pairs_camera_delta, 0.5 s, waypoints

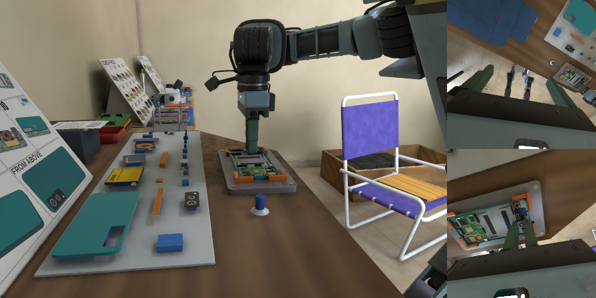R 61 -7 683, 1 95 30, -9 -30 95, 13. L 92 -126 208, 1 96 30, -35 -27 90, 110. Base. Camera 226, -1 -96 -30

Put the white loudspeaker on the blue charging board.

R: position x=+0 y=-1 z=+0 grip=+6 | base forward=+0 left=+0 turn_left=+0.0
